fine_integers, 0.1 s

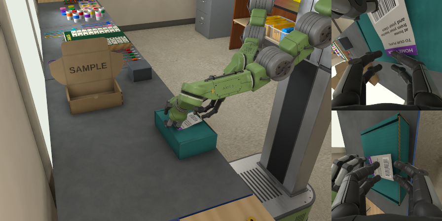R 482 9 870, 59 -17 -79, -80 3 -60, 31, tips 18 -23 146, 18 24 147, -18 23 146, -18 -23 147. L 602 -5 862, 1 -65 -76, 34 72 -61, 19, tips 19 17 146, 18 -18 147, -18 -18 146, -18 19 146. Base. Camera 1009 888 1534, -33 -77 -55, -92 40 0
48235,856,87027,-18130,19809,-7815,3067,1844,-2299,14642,1842,2369,14656,-1842,2286,14634,-1842,-2278,14662,60152,-488,86242,4816,27992,-10230,1870,1862,1678,14631,1842,-1792,14669,-1842,-1848,14612,-1842,1863,14611,0,0,0

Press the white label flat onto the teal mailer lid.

47209,-154,87596,-18733,20308,-7274,3087,1844,-2247,14593,1842,2330,14663,-1842,2231,14667,-1842,-2280,14668,60072,-376,85799,4847,28000,-10204,3412,1859,3246,15012,1842,-1854,14669,-1842,-1770,14628,-1842,1855,14616,13,-10,2
